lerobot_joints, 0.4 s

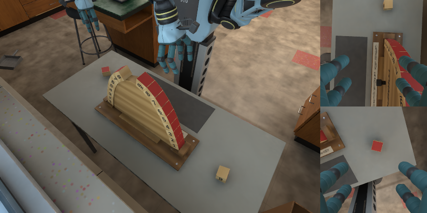R joints 134 72 -113 119 -70 102 -22, 374 -297 1083, 1 -1 -100, -37 -93 0, 68, tips 18 -42 131, 19 42 131, -19 42 131, -19 -42 131. L joints 140 37 -118 105 -63 103 58, 409 211 1132, 2 34 -94, 100 3 3, 67, tips 18 42 131, 19 -41 131, -19 -42 131, -19 42 131. Torso joints 677. Base. Camera 820 461 1520, -48 -38 -79, -61 79 -1
{"right_j1.pos": 134.2, "right_j2.pos": 72.5, "right_j3.pos": -112.6, "right_j4.pos": 118.8, "right_j5.pos": -69.5, "right_j6.pos": 101.5, "right_j7.pos": -22.3, "right_grip.pos": 61, "right_thumb_x.pos": 18.3, "right_thumb_y.pos": -42.2, "right_thumb_z.pos": 130.7, "right_index_x.pos": 18.6, "right_index_y.pos": 41.9, "right_index_z.pos": 131.0, "right_middle_x.pos": -18.6, "right_middle_y.pos": 41.6, "right_middle_z.pos": 131.4, "right_ring_x.pos": -18.6, "right_ring_y.pos": -41.5, "right_ring_z.pos": 131.0, "left_j1.pos": 140.4, "left_j2.pos": 36.9, "left_j3.pos": -118.2, "left_j4.pos": 105.3, "left_j5.pos": -62.7, "left_j6.pos": 102.8, "left_j7.pos": 58.0, "left_grip.pos": 60, "left_thumb_x.pos": 18.4, "left_thumb_y.pos": 42.1, "left_thumb_z.pos": 130.7, "left_index_x.pos": 18.6, "left_index_y.pos": -41.5, "left_index_z.pos": 131.2, "left_middle_x.pos": -18.6, "left_middle_y.pos": -41.5, "left_middle_z.pos": 131.3, "left_ring_x.pos": -18.6, "left_ring_y.pos": 41.5, "left_ring_z.pos": 130.9, "t1.pos": 676.7, "forward.pos": 0.0, "left.pos": 0.0, "turn_left.pos": 0.0}

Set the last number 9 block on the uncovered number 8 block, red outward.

{"right_j1.pos": 134.4, "right_j2.pos": 72.7, "right_j3.pos": -112.5, "right_j4.pos": 119.1, "right_j5.pos": -69.5, "right_j6.pos": 101.6, "right_j7.pos": -22.2, "right_grip.pos": 61, "right_thumb_x.pos": 18.3, "right_thumb_y.pos": -42.3, "right_thumb_z.pos": 130.7, "right_index_x.pos": 18.6, "right_index_y.pos": 42.2, "right_index_z.pos": 131.0, "right_middle_x.pos": -18.6, "right_middle_y.pos": 42.5, "right_middle_z.pos": 131.3, "right_ring_x.pos": -18.6, "right_ring_y.pos": -42.3, "right_ring_z.pos": 131.0, "left_j1.pos": 140.6, "left_j2.pos": 37.0, "left_j3.pos": -118.1, "left_j4.pos": 105.6, "left_j5.pos": -62.6, "left_j6.pos": 102.9, "left_j7.pos": 58.2, "left_grip.pos": 61, "left_thumb_x.pos": 18.5, "left_thumb_y.pos": 43.0, "left_thumb_z.pos": 130.6, "left_index_x.pos": 18.6, "left_index_y.pos": -42.4, "left_index_z.pos": 131.1, "left_middle_x.pos": -18.6, "left_middle_y.pos": -42.4, "left_middle_z.pos": 131.2, "left_ring_x.pos": -18.6, "left_ring_y.pos": 42.4, "left_ring_z.pos": 130.8, "t1.pos": 676.6, "forward.pos": -6.2, "left.pos": 0.7, "turn_left.pos": 0.0}
